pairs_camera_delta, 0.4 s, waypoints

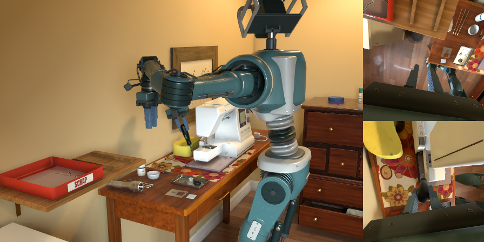R 13 39 1865, 34 92 22, 89 -23 -40, 25. L -107 12 1318, 1 98 22, 48 -20 85, 24. Base. Camera 1382, -2 -98 -21

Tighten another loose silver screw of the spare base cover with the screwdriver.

R: position x=-2 y=+0 z=+0 rotation rx=-17.1 ry=-46.9 rz=-11.3 grip=-25 | L: position x=+0 y=+0 z=+0 grip=+1 | base forward=+0 left=+0 turn_left=+0.0
